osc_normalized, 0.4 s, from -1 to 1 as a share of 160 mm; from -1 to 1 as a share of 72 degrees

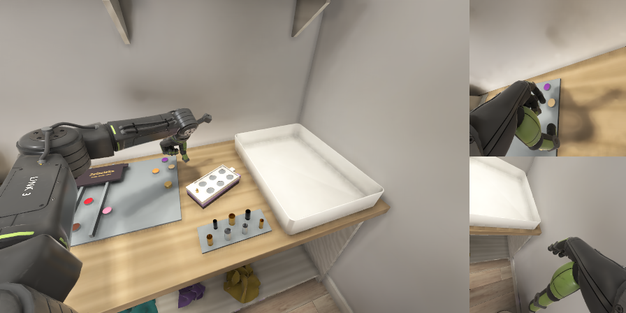R 379 -303 242, 0 0 -100, 100 0 0, 96, tips 15 -12 123, 21 106 124, 4 106 125, -13 107 122, -28 104 102. L 561 461 86, -3 -1 -100, -35 -94 2, 27, tips 16 -18 107, 16 -75 107, 6 -44 75, -10 -40 66, -22 -39 60. Base. Camera 101 34 547, 73 31 -61, 39 -92 0

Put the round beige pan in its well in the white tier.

[0.001, 0.002, 0.000, 0.000, 0.000, 0.000, -1.00, 0.000, 0.000, 0.000, 0.000, 0.000, 0.000, 0.000, 0.000, 0.000, 0.000, 0.000, 0.000, 0.000, 0.000, 0.000, 0.046, 0.338, -0.306, 0.008, -0.007, 0.008, 0.78, 0.002, -0.044, -0.022, 0.002, 0.037, -0.011, 0.000, 0.000, -0.014, 0.000, -0.002, -0.011, -0.001, -0.003, -0.008, 0.000, 0.000, 0.000]
